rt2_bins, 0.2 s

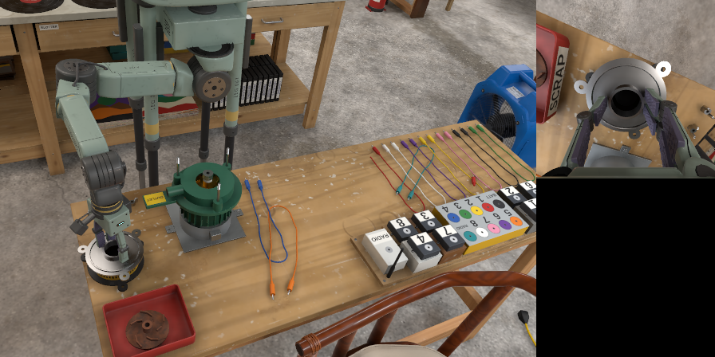R 614 -359 64, 0 1 -100, -93 -38 0, 59. Base. Camera 1357 -430 998, -62 38 -69, 41 90 13

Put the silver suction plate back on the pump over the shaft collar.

0 128 128 128 128 128 128 161 128 128 128
